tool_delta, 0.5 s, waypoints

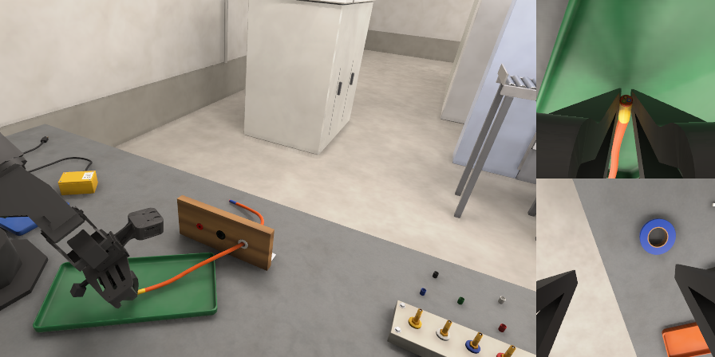R 583 335 80, -2 100 -4, -77 1 64, 66. L -210 507 424, 26 93 24, -63 -3 78, 6. Camera 532, 4 51 86, 100 -7 0

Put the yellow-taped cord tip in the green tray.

R500500500500500500500 L501500500500500500528
